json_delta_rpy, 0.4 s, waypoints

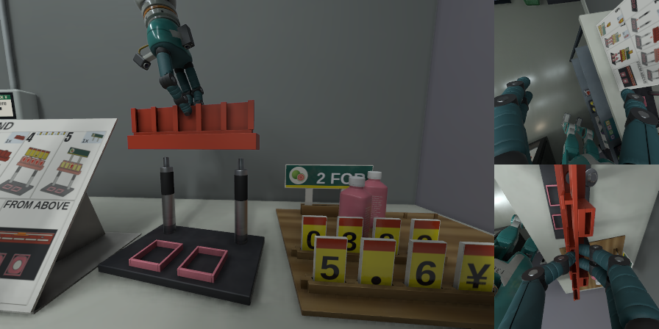R 483 -222 301, -19 -18 -96, 52 -85 6, 0, tips 0 -7 145, 12 8 146, -12 8 147. L 390 323 375, 50 1 -86, 30 -94 17, 126, tips 0 75 145, 12 -74 147, -12 -74 147. Base. Head -46 6. Camera 172 -66 226, 69 -71 -11, -72 -70 0

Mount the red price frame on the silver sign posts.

{"right": {"position": {"x": 1.9, "y": -3.6, "z": 1.0}, "rotation": {"roll": 0.1, "pitch": -0.1, "yaw": 0.1}, "thumb": {"thumb_x": 0.0, "thumb_y": 23.8, "thumb_z": -14.0}, "index": {"index_x": 0.0, "index_y": -20.0, "index_z": -11.0}, "middle": {"middle_x": 0.0, "middle_y": -19.9, "middle_z": -10.0}}, "left": {"position": {"x": -0.3, "y": 0.0, "z": 0.0}}, "base": {"forward": -0.1, "left": 0.0, "turn_left": 0.0}, "head": {"pan": 0.1, "tilt": 0.0}}
